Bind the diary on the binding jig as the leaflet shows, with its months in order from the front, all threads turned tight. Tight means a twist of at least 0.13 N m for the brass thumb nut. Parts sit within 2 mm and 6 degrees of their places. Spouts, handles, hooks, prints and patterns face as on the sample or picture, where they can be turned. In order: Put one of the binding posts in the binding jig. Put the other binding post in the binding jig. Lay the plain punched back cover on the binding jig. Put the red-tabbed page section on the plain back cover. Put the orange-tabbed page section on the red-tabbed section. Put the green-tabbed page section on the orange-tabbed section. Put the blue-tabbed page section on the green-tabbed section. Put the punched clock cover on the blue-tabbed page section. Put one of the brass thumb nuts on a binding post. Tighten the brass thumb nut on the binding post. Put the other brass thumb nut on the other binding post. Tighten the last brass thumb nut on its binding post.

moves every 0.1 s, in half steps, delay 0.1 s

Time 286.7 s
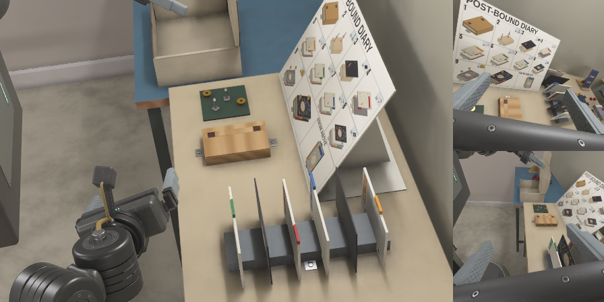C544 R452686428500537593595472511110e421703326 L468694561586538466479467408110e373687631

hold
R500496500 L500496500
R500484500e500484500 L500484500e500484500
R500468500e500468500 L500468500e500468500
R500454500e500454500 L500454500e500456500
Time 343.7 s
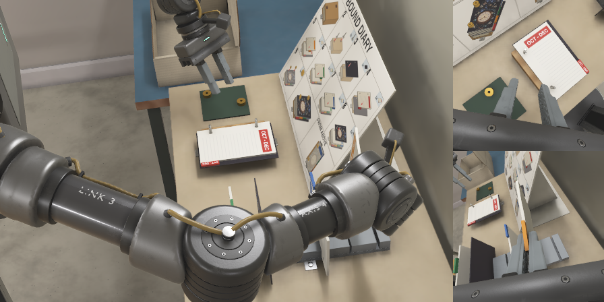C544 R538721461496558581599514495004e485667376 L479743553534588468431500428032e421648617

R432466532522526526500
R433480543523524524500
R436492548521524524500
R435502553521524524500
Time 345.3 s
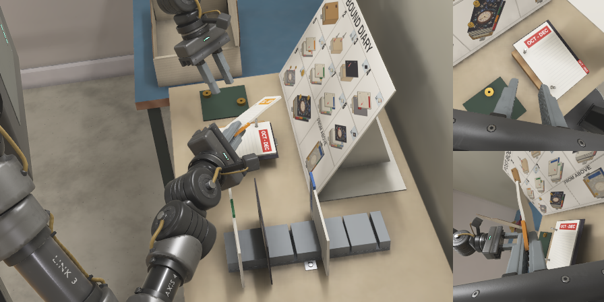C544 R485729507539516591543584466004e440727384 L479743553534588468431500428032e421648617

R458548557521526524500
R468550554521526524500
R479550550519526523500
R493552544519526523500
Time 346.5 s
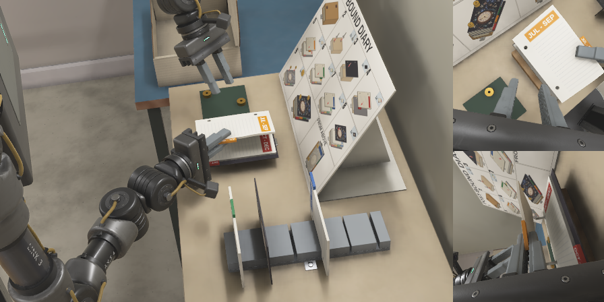C544 R480750525565511575502599484004e412741414 L479743553534588468431500428032e421648617

hold
R500504500502502500500
R500508500
R498510500500502500500
R498510500
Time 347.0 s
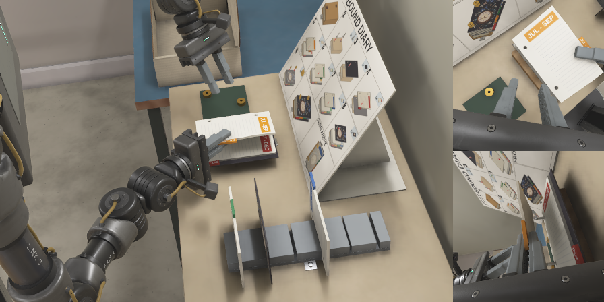C544 R480752525566511574502599484004e412741414 L479743553534588468431500428032e421648617

R500514500
R500514498
R500514498
R500516500
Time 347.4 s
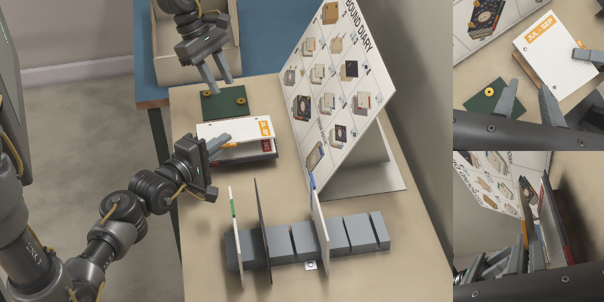C544 R480754525566511574502599484004e411741415 L479743553534588468431500428032e421648617

R500516500
R500514500
R500510500
hold
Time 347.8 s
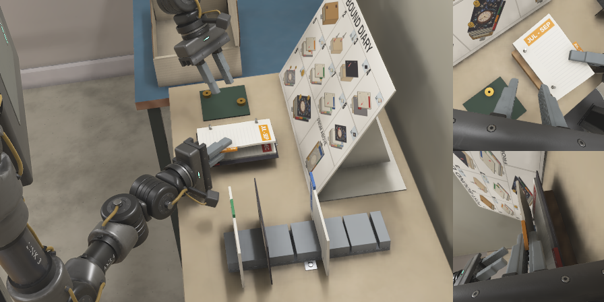C544 R480757525566511574502599484004e411741415 L479743553534588468431500428032e421648617

hold
hold
R500500500500500500510
R500500500500500500505
hold
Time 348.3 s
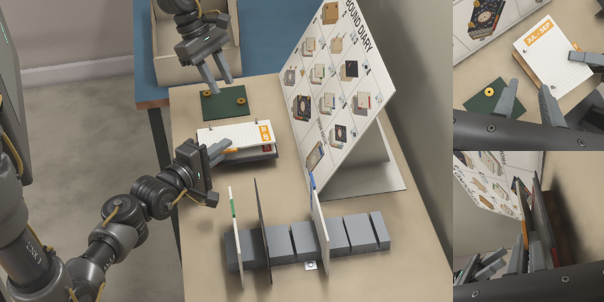C544 R480758525566511574501599484006e411741415 L479743553534588468431500428032e421648617

hold
R500498492
R501498482
R503500466
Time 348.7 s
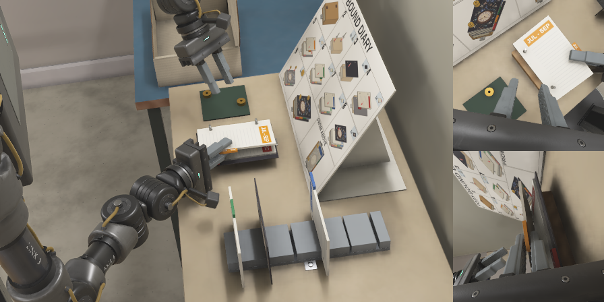C544 R480757524566511574501599484009e411741415 L479743553534588468431500428032e421648617

R504500453
R497496446499496498516
R487490445494492492500
R478486449489484487500
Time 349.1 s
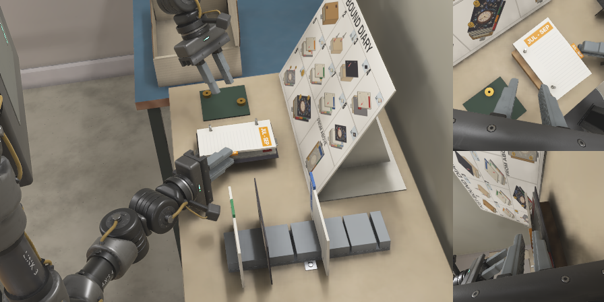C544 R480757513564511576504598482025e412740403 L479743553534588468431500428032e421648617

R471480453485478480500
R468476455481474477500
R470474455479474476500
R474474456479474476500
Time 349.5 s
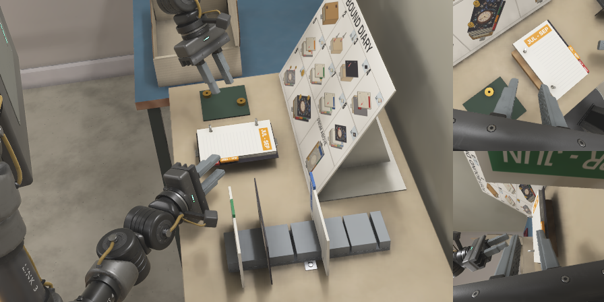C544 R474752504553512584522594472025e417736386 L479743553534588468431500428032e421648617

R480472458481474477500
R484472459481472477500
R488474460479472476500
R493474461479474476500
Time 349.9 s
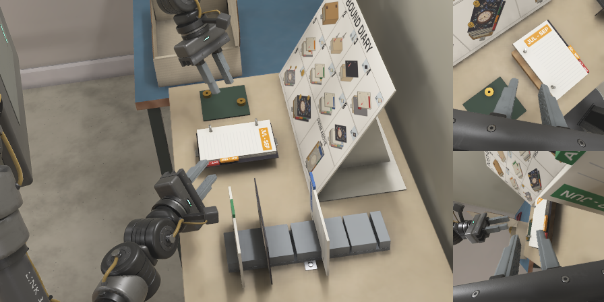C544 R471747496541516590540585466025e424730375 L479743553534588468431500428032e421648617

R498474460481474477500
R500474461481472477500
R502474459479472476500
R504476460479474476500
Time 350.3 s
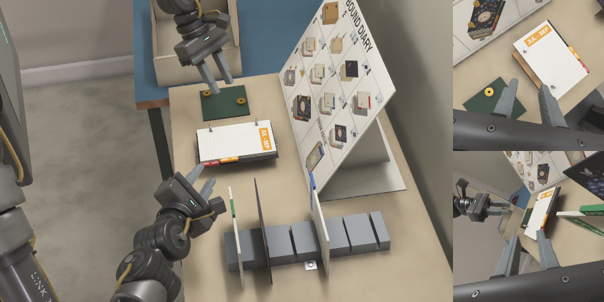C544 R470742487526525593562570465025e437716361 L479743553534588468431500428032e421648617

R508478461479472476500
R510480461481472477500
R512480462481474477500
R512482460479474476500
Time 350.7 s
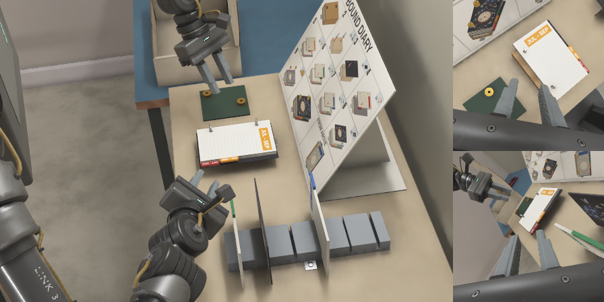C544 R472737479513534593579553469025e446704354 L479743553534588468431500428032e421648617

R514484460479474476500
R518486461479472476500
R520490464479474478500
R522492462479474478500
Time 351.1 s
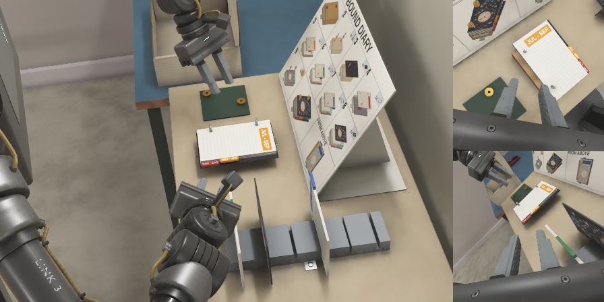C544 R475734471503546589591535479025e453693351 L479743553534588468431500428032e421648617

R522498462479474478500
R522500464479472476500
R521504466479472476500
R521508466479474476500
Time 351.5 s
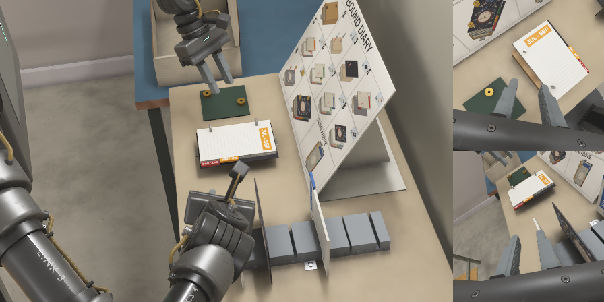C544 R480735464496559581598517493025e459686351 L479743553534588468431500428032e421648617

R520510470479474476500
R519510474481476479500
R514510479486480484500
R508508484490486489500
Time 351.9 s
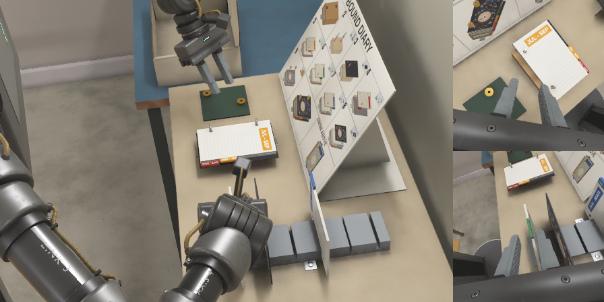C544 R484737458493569572600502508025e463682352 L479743553534588468431500428032e421648617

hold
hold
hold
R500518500
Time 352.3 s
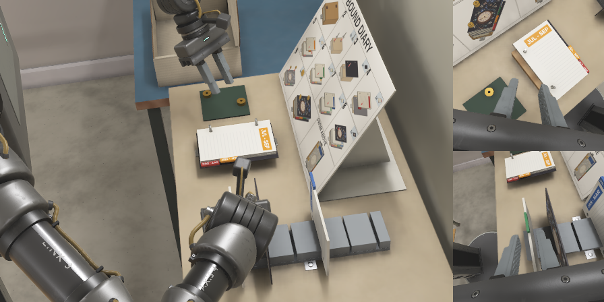C544 R484737457492571570599500511025e464681353 L479743553534588468431500428032e421648617

R500536500
R500548500e497516505
R500548500
R500540502
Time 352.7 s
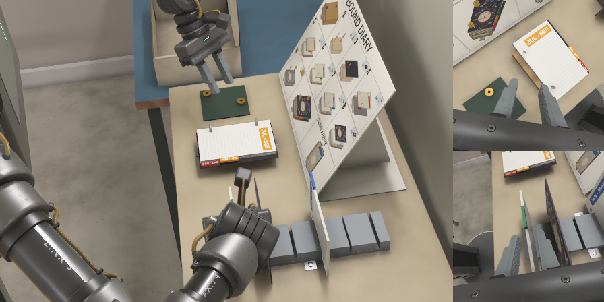C544 R484745457492571570599500511025e463684354 L479743553534588468431500428032e421648617

R498530501
R500518500
R500512498
hold
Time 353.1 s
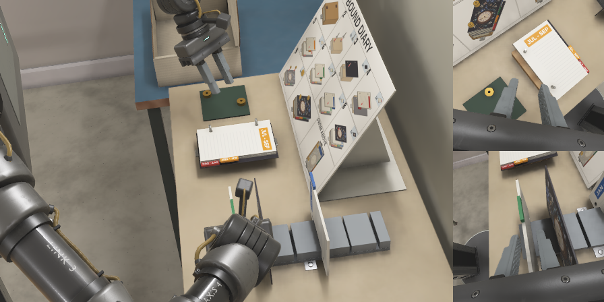C544 R484750457492571570599500511025e462686354 L479743553534588468431500428032e421648617

hold
hold
R500500502500500500475
hold
hold
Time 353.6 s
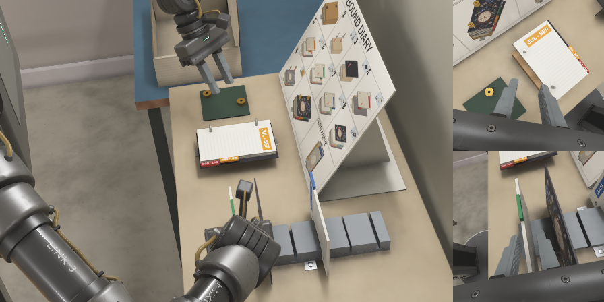C544 R484750457492570570599500511015e462687355 L479743553534588468431500428032e421648617

hold
hold
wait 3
R500486500
R500470500
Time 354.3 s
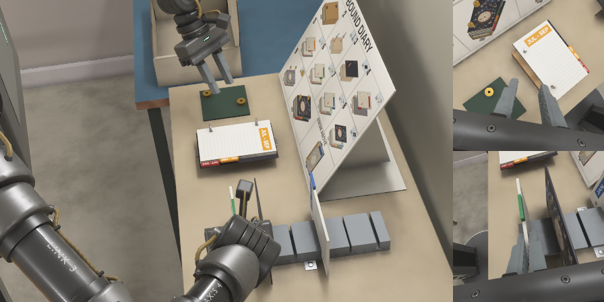C544 R484750457492571570599500511004e462687355 L479743553534588468431500428032e421648617

R500444500
R498426500
R498426510503506505500
R495442521510512511500
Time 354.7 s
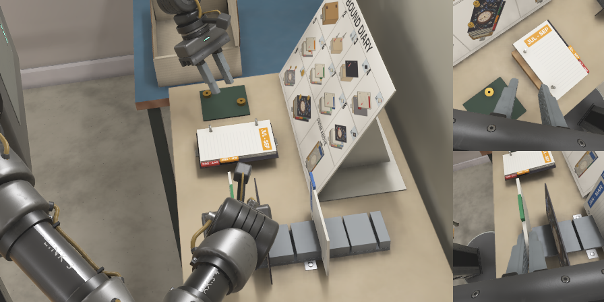C544 R484737458493570571600501509004e464681353 L479743553534588468431500428032e421648617

R494462531514518516500
R492474537517522521500
R493484544521524524500
R491490549521526524500
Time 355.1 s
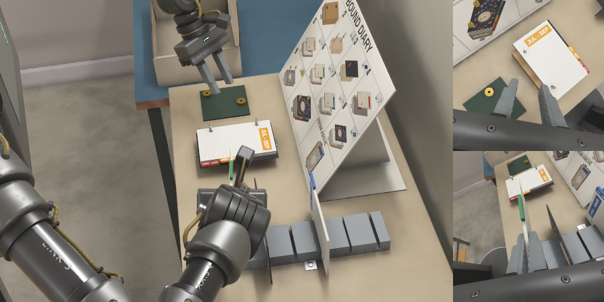C544 R483731465494561579599515496004e463683353 L479743553534588468431500428032e421648617

R491496551521526524500
R490498553521526524500
R490504553521526524500
R490508555521526524500
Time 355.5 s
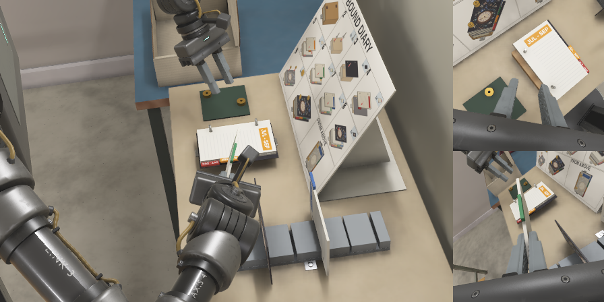C544 R481730476500549587593533482004e460692356 L479743553534588468431500428032e421648617

R492508556521526524500
R492510556519526523500
R492512556519526523500
R492512556519526523500
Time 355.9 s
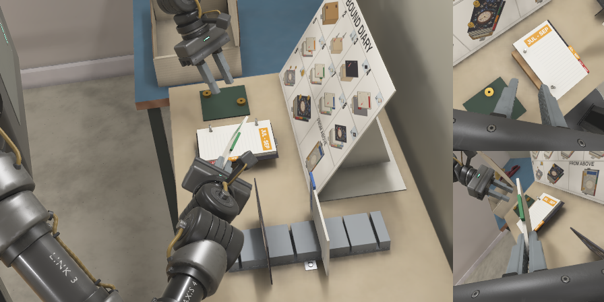C544 R479733487509537592581551471004e456704363 L479743553534588468431500428032e421648617

R492512554521526524500
R492514556521526524500
R492516556521526524500e461560548
R492516554519526523500
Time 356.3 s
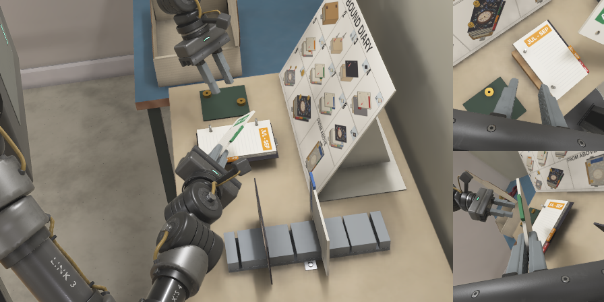C544 R478735497519528594567566467004e450714369 L479743553534588468431500428032e421648617

R492516554519526523500
R495516552519526523500
R495516552521526524500
R495518550521528524500
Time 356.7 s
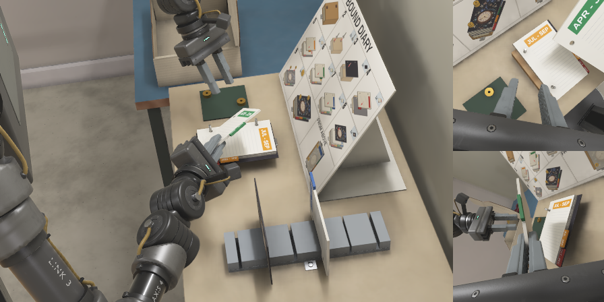C544 R477739510534519592546582467004e438728384 L479743553534588468431500428032e421648617

R496518547521528524500
R499518545521526524500
R502520542519526523500
R502522540518526525500
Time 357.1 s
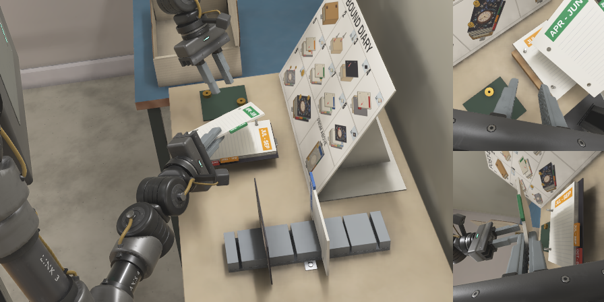C544 R477742518546513588528592471004e428735394 L479743553534588468431500428032e421648617

R506524533519526523500
R510524527519526523500
R516528517516522519500
R518528509512516516500
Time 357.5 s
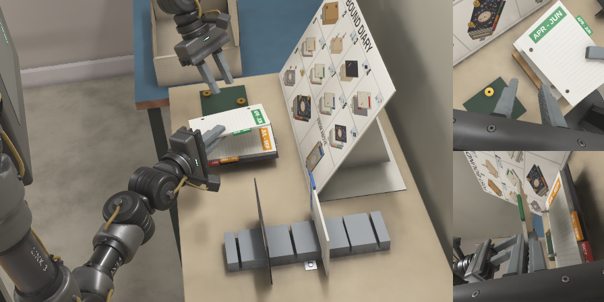C544 R479748525560511579506598481004e415740410 L479743553534588468431500428032e421648617

R514520502508508508500
hold
R500500498500500500500
hold
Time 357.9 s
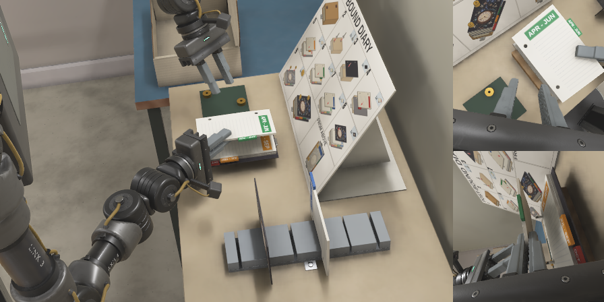C544 R480751525563511577502599485004e414741412 L479743553534588468431500428032e421648617

hold
R498506501
R498514501500502500500
R498516501
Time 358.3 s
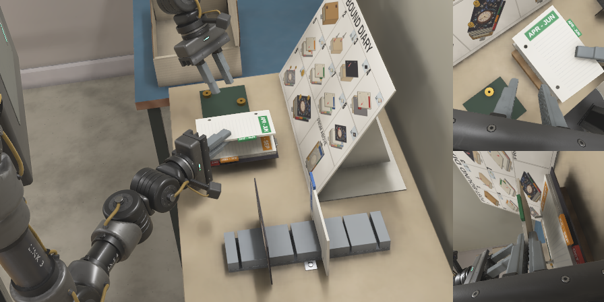C544 R480752525563511577502599484004e413741413 L479743553534588468431500428032e421648617

R498514500
R500514500
R500516500
R500518500
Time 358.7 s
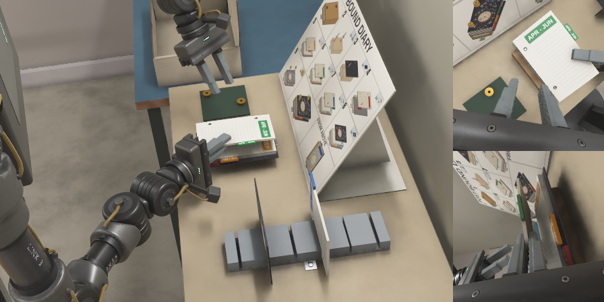C544 R480755525563511576502599484004e413741414 L479743553534588468431500428032e421648617

R500518498
hold
R500504500
hold
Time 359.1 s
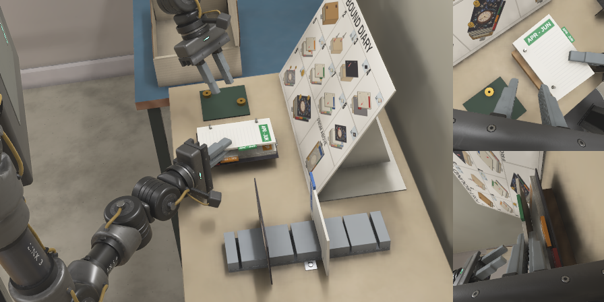C544 R480757525563511577502599484004e413741414 L479743553534588468431500428032e421648617

hold
hold
R500500500500500500510
R500500500500500500505
hold
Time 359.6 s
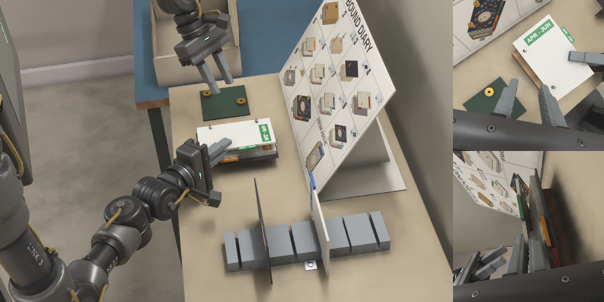C544 R480757525563511576501599484009e413741414 L479743553534588468431500428032e421648617

hold
R500500492
R501498482
R503498466
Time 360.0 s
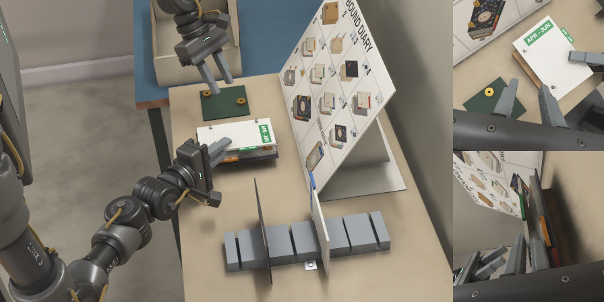C544 R480757524563511576501599484009e413741412 L479743553534588468431500428032e421648617

R504500453
R504496445499496498516
R505484448494492492500
R508474453489486485500
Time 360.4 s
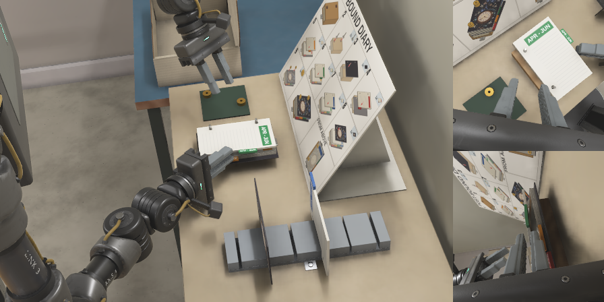C544 R481757516563512577502599484013e413740405 L479743553534588468431500428032e421648617

R507466456485478480500
R509462459481474477500
R509458459481474477500
R510454459481474477500
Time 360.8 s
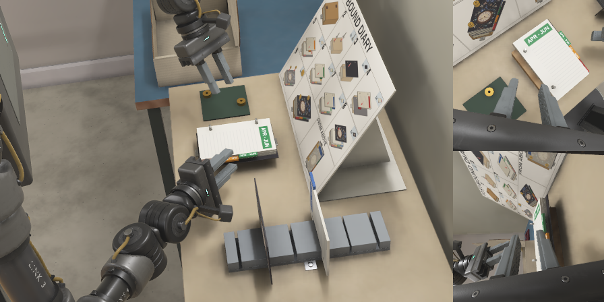C544 R482750506552513585520594474025e425734387 L479743553534588468431500428032e421648617

R510454461481474477500
R514452462480474474500
R516456463479474476500
R520458462481474477500
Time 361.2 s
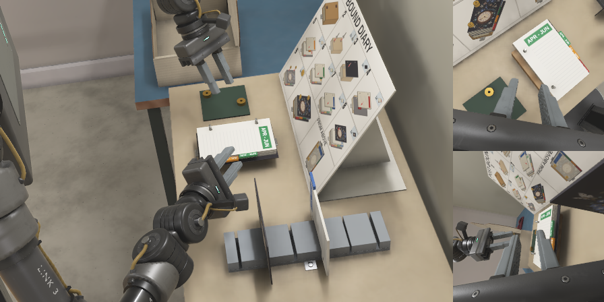C544 R485740498539517591541585467025e439724374 L479743553534588468431500428032e421648617

R522462462481472477500
R524468463481472477500
R528472462479474476500
R530478462479474476500
